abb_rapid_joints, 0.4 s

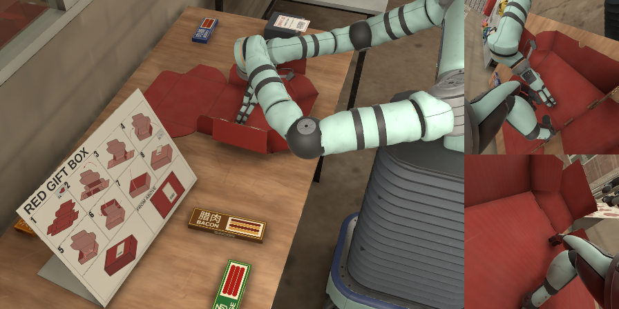R joints 57 18 -38 65 82 -69 -33, 585 -7 -3, 21 -1 -98, 14 99 2, 81, tips 13 -32 88, 18 110 90, 3 111 91. L joints 74 41 -53 84 107 -93 -8, 560 103 132, 12 30 -94, -10 95 29, 15, tips 14 -20 90, 14 -59 91, 5 -37 62. Torso joints 219. Base. Camera 249 1127 1033, 23 -66 -72, -94 -33 0
T_ROB_R: MoveAbsJ [56.7,18.2,-38.2,64.5,81.8,-68.8,-33.2], vmax, fine, tool0;
T_ROB_R: g_MoveTo 80.6;
T_ROB_R: Set_thumb [12.6,-31.6,88.5];
T_ROB_R: Set_index [17.7,110.2,89.8];
T_ROB_R: Set_middle [3.3,110.8,90.8];
T_ROB_L: MoveAbsJ [74.5,41.2,-53.0,83.6,106.8,-93.0,-7.9], vmax, fine, tool0;
T_ROB_L: g_MoveTo 14.9;
T_ROB_L: Set_thumb [13.7,-20.1,90.1];
T_ROB_L: Set_index [14.1,-58.5,91.2];
T_ROB_L: Set_middle [5.3,-36.7,62.1];
Set_torso [219.1];
Set_base [0.0,0.0,0.0];

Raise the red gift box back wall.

T_ROB_R: MoveAbsJ [56.4,17.3,-38.3,62.0,81.6,-67.6,-35.3], vmax, fine, tool0;
T_ROB_R: Set_thumb [20.6,-18.6,96.5];
T_ROB_R: Set_index [18.9,106.3,92.7];
T_ROB_R: Set_middle [5.0,103.3,95.6];
T_ROB_L: MoveAbsJ [76.3,41.5,-50.7,80.6,108.9,-93.5,-11.8], vmax, fine, tool0;
T_ROB_L: g_MoveTo 14.7;
T_ROB_L: Set_thumb [14.2,-19.8,89.9];
T_ROB_L: Set_index [14.1,-58.6,91.2];
T_ROB_L: Set_middle [5.3,-36.6,61.8];
Set_torso [218.1];
